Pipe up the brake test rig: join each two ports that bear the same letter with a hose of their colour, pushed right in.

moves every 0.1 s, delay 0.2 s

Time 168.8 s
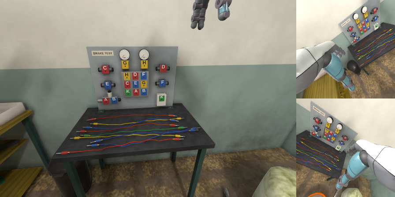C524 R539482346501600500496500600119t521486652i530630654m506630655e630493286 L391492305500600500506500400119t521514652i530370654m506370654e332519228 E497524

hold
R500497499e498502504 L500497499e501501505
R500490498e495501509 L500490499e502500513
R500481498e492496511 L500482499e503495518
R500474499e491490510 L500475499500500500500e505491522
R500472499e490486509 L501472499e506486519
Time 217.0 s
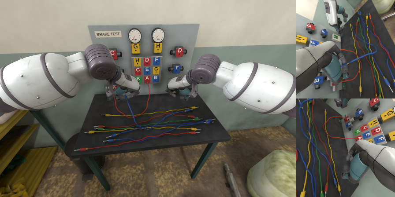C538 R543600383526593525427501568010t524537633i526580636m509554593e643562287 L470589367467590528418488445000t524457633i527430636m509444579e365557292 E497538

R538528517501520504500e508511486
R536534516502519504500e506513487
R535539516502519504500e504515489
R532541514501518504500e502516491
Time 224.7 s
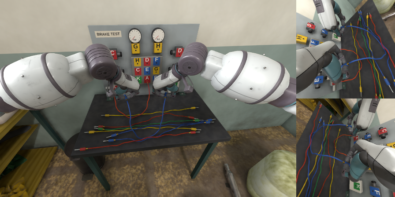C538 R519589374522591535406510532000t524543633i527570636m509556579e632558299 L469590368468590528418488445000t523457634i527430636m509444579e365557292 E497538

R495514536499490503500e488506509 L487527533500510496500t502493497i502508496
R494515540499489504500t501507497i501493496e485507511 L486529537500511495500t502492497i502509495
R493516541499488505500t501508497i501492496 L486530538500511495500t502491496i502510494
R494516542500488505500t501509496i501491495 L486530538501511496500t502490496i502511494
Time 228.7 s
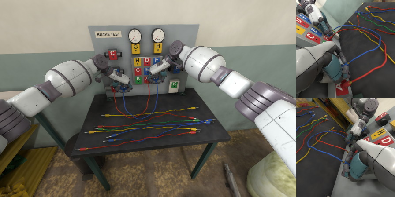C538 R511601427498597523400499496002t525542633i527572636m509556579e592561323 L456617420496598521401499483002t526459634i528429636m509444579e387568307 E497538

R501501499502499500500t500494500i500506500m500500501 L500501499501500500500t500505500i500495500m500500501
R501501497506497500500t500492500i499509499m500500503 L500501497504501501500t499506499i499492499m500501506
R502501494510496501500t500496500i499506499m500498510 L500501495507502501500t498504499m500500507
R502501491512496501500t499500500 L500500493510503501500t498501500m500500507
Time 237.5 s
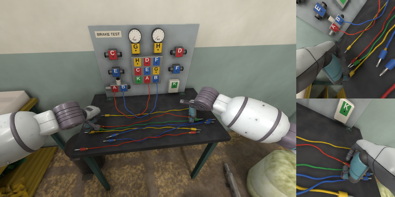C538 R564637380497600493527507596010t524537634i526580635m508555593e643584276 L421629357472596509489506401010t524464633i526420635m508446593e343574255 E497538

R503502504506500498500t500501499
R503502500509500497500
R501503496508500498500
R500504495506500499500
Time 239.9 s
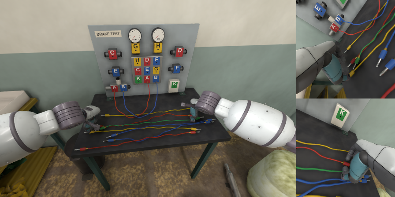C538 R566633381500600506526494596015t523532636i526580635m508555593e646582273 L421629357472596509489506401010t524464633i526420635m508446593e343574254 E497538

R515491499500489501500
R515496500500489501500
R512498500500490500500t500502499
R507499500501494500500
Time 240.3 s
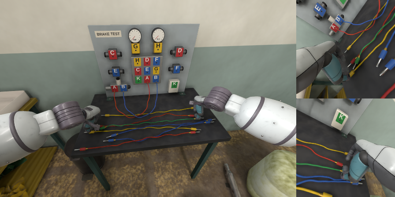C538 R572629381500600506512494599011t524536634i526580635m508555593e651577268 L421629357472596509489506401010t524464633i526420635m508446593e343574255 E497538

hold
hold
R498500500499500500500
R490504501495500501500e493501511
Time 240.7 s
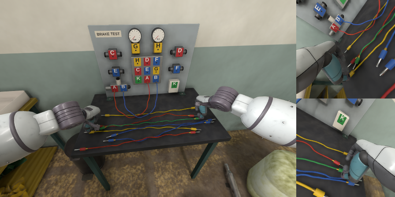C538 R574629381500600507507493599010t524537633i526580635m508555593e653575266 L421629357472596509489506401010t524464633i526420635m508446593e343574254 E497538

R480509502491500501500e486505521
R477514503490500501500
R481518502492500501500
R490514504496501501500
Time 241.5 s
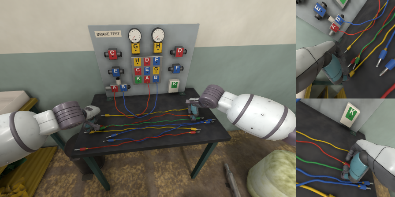C538 R565636383498600494508506600010t524537633i526580635m508555593e645580275 L421629357472596509489506401010t524464633i526420635m508446593e343574255 E498538

R501502500509500499500
R500502496509500499500
R500502495506500500500
R499501497
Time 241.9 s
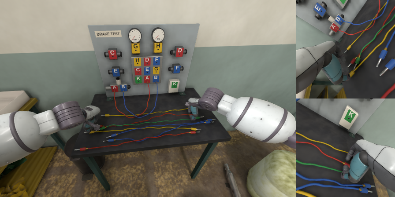C538 R565637384499600504508496600009t524537633i526580635m508555593e647581272 L421629357472596509489506401010t524464633i526420635m508446593e343574255 E497538

hold
hold
R500502499t501498501
hold
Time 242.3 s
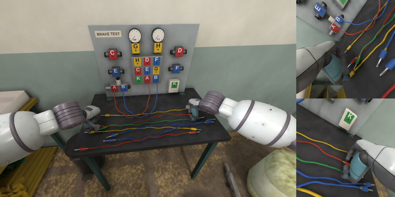C538 R565637383499600506508494600009t524538633i526580635m508555593e647581271 L421629357472596509489506401010t524464633i526420635m508446593e343574254 E497538

hold
Rt501497501
hold
Rt500500501i500498500
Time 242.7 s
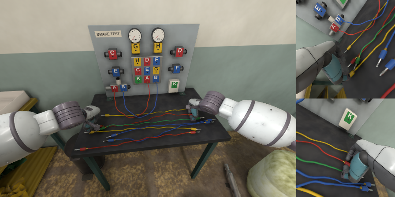C538 R565637383498600506508494600009t524538633i526580635m508555593e647581271 L421629357472596509489506401010t524464633i526420635m508446593e343574255 E497538

R499503500t500504500i500495500
hold
Rt500504500i501495500
Ri501495500
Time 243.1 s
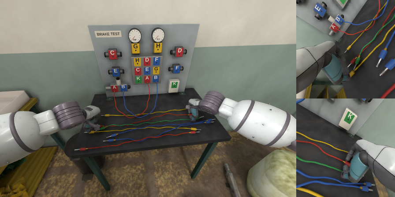C538 R565637383498600506508494600006t524539633i526576635m508555593e647582271 L421629357472596509489506401010t524464633i526420635m508446593e343574255 E497538

Rt501503500i501495500
Rt500504500i500495500
Rt501500500i500499500
Rt501505497i501495497m500500498
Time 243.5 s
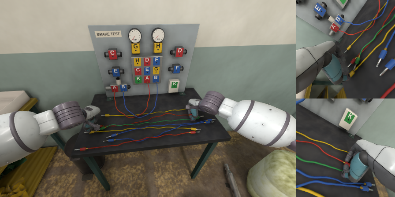C538 R565637383498600506508494600002t524540634i527571636m508555593e647582271 L421629357472596509489506401010t524464633i526420635m508446593e343574255 E497538

Rt502510495i502490495m501499496
R501502500501499499500t502513495i502488494
R502500501501496499500m500500496
R504498503500492500500m500500496
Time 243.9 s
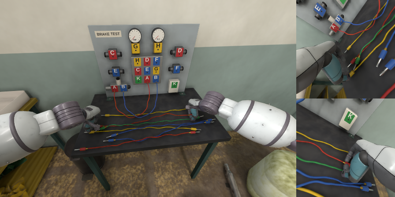C538 R565637383499600506507494600000t524541633i528569635m509554590e647581271 L421629357472596509489506401010t524464633i526420635m508446593e343574255 E497538

R508495504500489501500t501512495m500500496
R512493504500487501500i502489494m500500496
R517494505500489500500t502513495m500500496e511485492
R522496506500493500500e510486492
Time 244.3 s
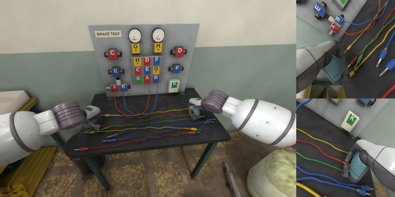C538 R568635384498600506493494600000t523542633i527569635m509554585e650578269 L421629357472596509489506401010t524464633i526420635m508446593e343574254 E497538

R527499506m500500496e509490490
R528501505e509491489
R527502504
R525503504m500502498
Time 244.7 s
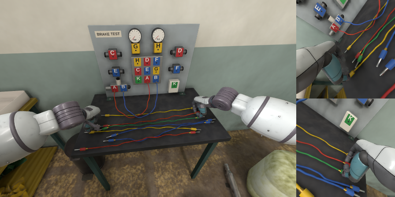C538 R577635387498600506487494599000t523543633i527569635m509554580e654574266 L421629357472596509489506401010t524464633i526420635m508446593e343574254 E497538

R519506503
R515507502
hold
hold
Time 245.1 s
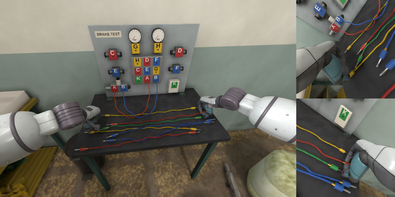C538 R586637388498600506487494599000t523543633i527569635m509556578e655572263 L421629357472596509489506401010t524464633i526420635m508446593e343574254 E497538

R500500500
hold
hold
R503500505
R508498512501500500500
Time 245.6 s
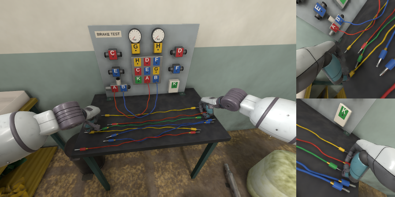C538 R586637388498600506487494599000t523543633i527569635m509556578e656572263 L421629357472596509489506401010t524464633i526420635m508446593e343574255 E497538

R509499517
R507502518
R503504513
hold
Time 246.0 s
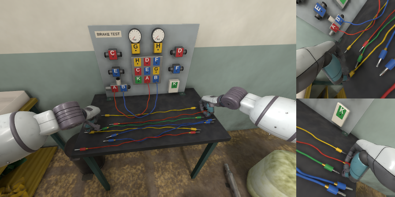C538 R589637393498600507487493599000t523543633i527569635m509556578e654573266 L421629357472596509489506401010t524464633i526420635m508446593e343574255 E497538

hold
Rt502512495
R501501501t501506498i501495498 L501501499500497500500
Rt500499500i500499500 L502501498500494500500
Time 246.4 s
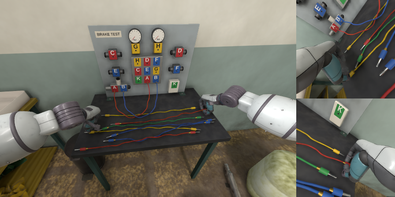C538 R589637396498600507487493599000t523543633i527569635m509556578e653574267 L421629357472596509489506401010t524464633i526420635m508446593e343574255 E497538

R500501500i500501500 L505500498500491500500
R500500500 L506500497500489500500
R500499500t500500499i500501500 L506500496500487500500
R500495500t501499500i500501500 L505500496500486501500
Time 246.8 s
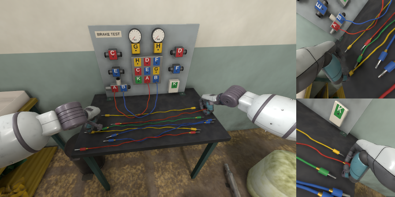C538 R590637396498600507487493599002t523541633i527570636m509556578e653574266 L422629356472596507498507400010t524464633i526420635m508446593e345577258 E497538

R500488500t500495500i499506499m500500502 L506500496500486501500
R499481498500500499500t501492501i499510499m500499506 L506500496500486501500e513509517
R496479490501501495500t501495500i499508500m500500507 L506500496499486500500
R493482480501502491500t501499500i500503500m500500507e506490495 L506499496499486500500
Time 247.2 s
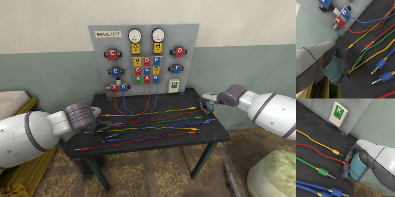C538 R590634396498600507487493599007t523538633i527574635m509556579e654572266 L424629354471596502518507402010t524464633i526420635m508446593e350581263 E497538

R490491470501502486500t500503499m500500507e505492495 L506500496500487500500
R488499466501502484500t500503500m500499506 L505500497500489501500
R488503469501502485500m500499505 L503500498500492501500
R491503477501502489500 L503500498500494501500
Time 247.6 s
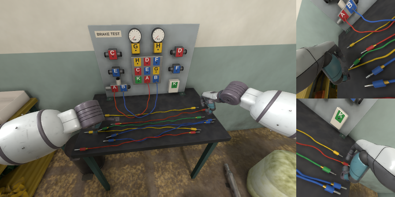C538 R587628387512599509489493599011t524536633i526580635m509555589e656570264 L427629352472596496536507407010t524464633i526420635m508446593e355585268 E497538

R495502487500501494500 L502500499500496501500
hold
hold
hold
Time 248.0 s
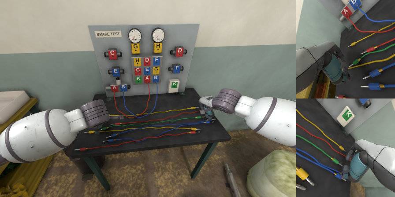C538 R585629379525596510490492599010t524537633i526580635m509555592e656571264 L428629352472596494543507410010t524464633i526420635m508446593e357586270 E497538

hold
R497501500499500499500 L505503503496500498500
R494502500498500499500 L511506506491501496500
R491504500497499499500 L516509509488501494500
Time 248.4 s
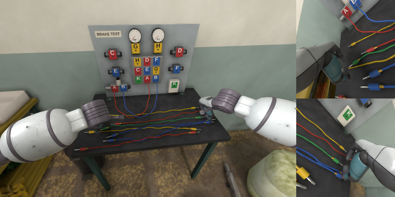C538 R585629379525596509490493599010t524537633i526580635m509555592e655571264 L428629352472596494543507410010t524464633i526420635m508446593e358586271 E497538

R491505500497499500500 L516510509488501494500
R490504499497500500500 L512513506492500496500
R490503499497500500500 L505515504496500498500
R489504499497499499500 L499512505e501501500
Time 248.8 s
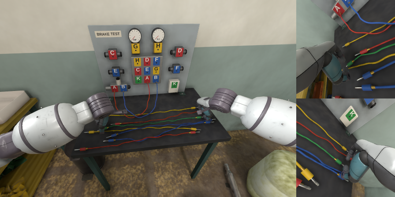C538 R581631378526596506489497599010t524537633i526580635m509555592e653573267 L434633354479595479542489410010t524464633i526420635m508446593e364589276 E497538

R490504500497499499500 L495505510500500499500e499497501
R492506500 L494500513e499496502
R494507500498500500500 L494500513
R497507499 L496500510502500501500
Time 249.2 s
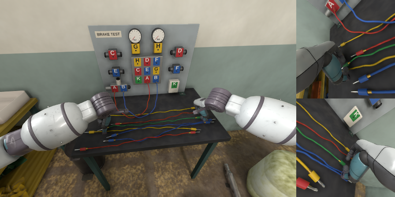C538 R577632378527596502488501599010t524537633i526580635m509555592e650575271 L434636357480595477542487410010t524464633i526421635m508446593e364589277 E497538

R498506500 L498501506504500502500
R500507500 L501502501507500503500
R500506500 L503503499509500504500
R500506500 L504503497508500503500
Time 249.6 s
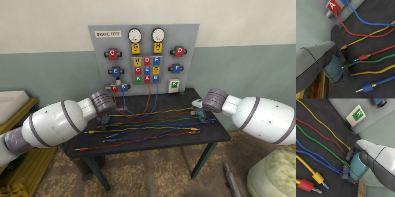C538 R576635378527596501488502599010t524537633i526580635m509555592e650576271 L432637361478596480542490410010t524464633i526421635m508446593e364589277 E497538

R500506500 L504503496505500502500t500499500
hold
Ri499501501 L501502498
hold
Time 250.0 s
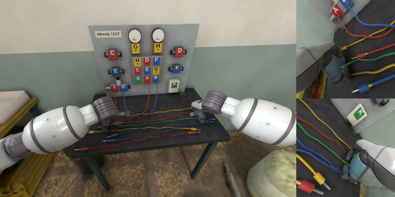C538 R576637378527596501488502599009t524537633i526579634m509555592e649577271 L433637360475596489542501409010t524463633i526420635m508446593e364591276 E497538

Ri499501502
hold
L501502500500502501500
L502502500500506501500i500500501
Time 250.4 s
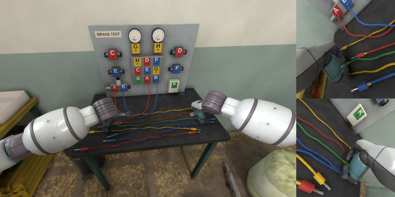C538 R576637378527596502488502599009t524537633i526579634m509555592e649577271 L433637360475596489542501409009t524463633i526420635m508446593e364591276 E497538

Ri499502502 L503502499499509500500
L504502499499509500500
L503502500499507500500
hold
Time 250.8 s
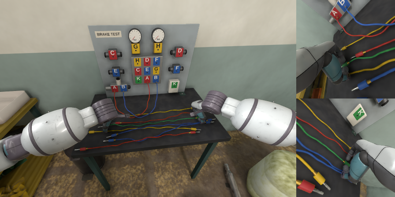C538 R576637378527596502488502599009t524537633i526579635m509555592e649577271 L434637360473596491535501406009t524463633i526420635m508446593e363590275 E497538

hold
Ri499502502
hold
Rt500501500i500499501 Lt500499500i500502500
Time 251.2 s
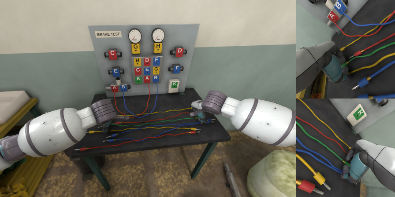C538 R576637378527596502488502599009t524537633i526579635m509555592e650577271 L435637360473596492530501405009t524463633i526421635m508446593e362589275 E497538

R500505499t500505500i500495501 L501503500t500496500i501505500
R499505499i501495500e500498501
R499505498i501495500 Lt500496500i501505500
Rt500503500i500496501 L500503500i500504500
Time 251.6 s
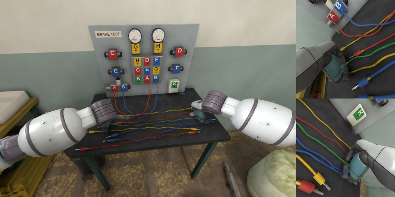C538 R576637378527596502488501599004t524541633i527575635m509555592e649576271 L435637360473596492530501405004t524460633i527425635m508446593e362589275 E497538

Ri500496501 Lt500498500i500504500
Rt500499500i500501501 Lt500497500i500501501
Rt501503498i501497499m500500499 Lt500498499i500502500m500500499
Rt501508496i501493497m500499496 Lt501494496i501506497m500500496
